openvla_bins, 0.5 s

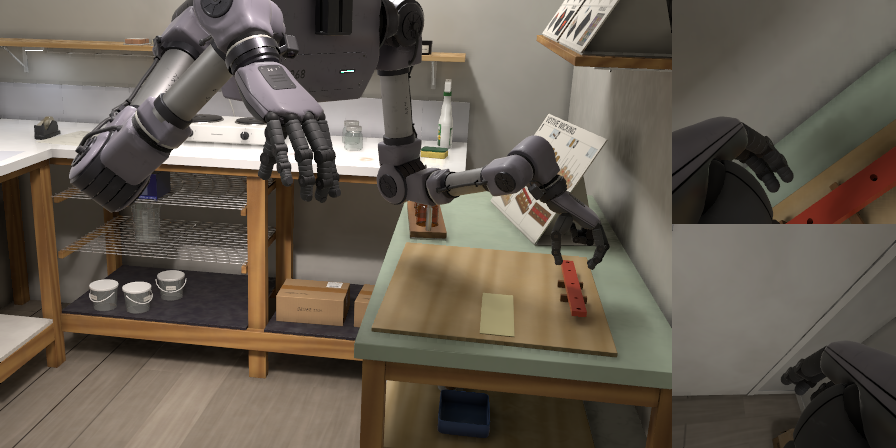R -49 -54 920, -2 96 28, 67 22 -71, 96, tips 15 -12 123, 26 105 124, 5 106 125, -16 106 122, -40 102 103. L 474 72 1528, -3 96 28, -98 -9 19, 46, tips 15 -16 124, 23 -77 125, 5 -78 125, -11 -41 66, -27 -38 59. Base. Camera 571, 2 -96 -28

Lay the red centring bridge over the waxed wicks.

128 128 128 128 128 128 255 128 128 128 128 128 128 128 128 128 128 128 128 128 128 128 127 161 138 128 128 128 123 128 128 128 128 128 128 128 128 128 128 128 128 128 128 128 128 128 128
